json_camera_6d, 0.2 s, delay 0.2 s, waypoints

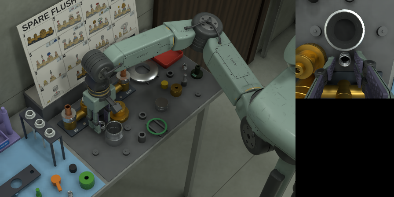R -145 70 1522, -4 65 76, -70 53 -48, 37. Camera 1246, 4 -65 -76
{"arm": {"position": [-0.145, 0.070, 1.522], "rotation": [0.715, 0.550, -0.432, -0.698, 0.529, -0.482], "gripper": 0.037}}

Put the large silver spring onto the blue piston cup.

{"arm": {"position": [-0.146, 0.078, 1.533], "rotation": [0.707, 0.555, -0.439, -0.707, 0.520, -0.480], "gripper": 0.023}}
